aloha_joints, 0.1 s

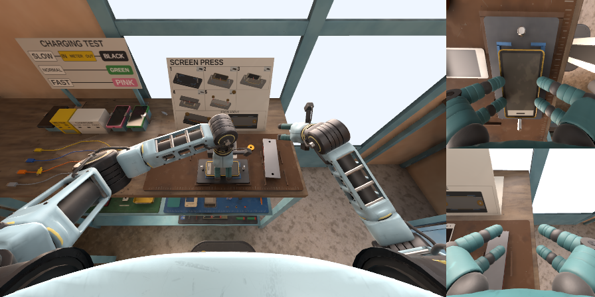R joints 5 36 -14 125 -164 78 -60, 522 -263 123, 69 -4 -72, -2 -100 4, 49, tips 19 -32 116, 19 32 117, -19 32 117, -19 -33 116. L joints 53 16 -73 96 -126 98 -107, 406 0 41, 0 0 -100, -100 -1 0, 43, tips 19 30 115, 19 -29 115, -19 -29 115, -19 30 115. Torso joints 757. Base. Head 0 56. Camera 125 -1 595, 56 0 -83, 0 -100 0
[0.921, 0.273, -1.282, 1.679, -2.191, 1.702, -1.866, 0.38, 0.019, 0.030, 0.115, 0.019, -0.029, 0.115, -0.019, -0.029, 0.115, -0.019, 0.030, 0.115, 0.089, 0.635, -0.239, 2.185, -2.866, 1.361, -1.040, 0.44, 0.019, -0.032, 0.116, 0.019, 0.032, 0.117, -0.019, 0.032, 0.117, -0.019, -0.033, 0.116, 0.757, 0.000, 0.000, 0.000, 0.000, 0.977]

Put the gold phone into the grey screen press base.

[0.918, 0.267, -1.288, 1.668, -2.196, 1.694, -1.868, 0.25, 0.019, 0.025, 0.113, 0.019, -0.021, 0.112, -0.019, -0.021, 0.112, -0.019, 0.021, 0.112, 0.089, 0.636, -0.239, 2.185, -2.866, 1.361, -1.040, 0.44, 0.019, -0.033, 0.116, 0.019, 0.033, 0.117, -0.019, 0.033, 0.117, -0.019, -0.033, 0.117, 0.757, 0.000, 0.000, 0.000, 0.001, 0.977]
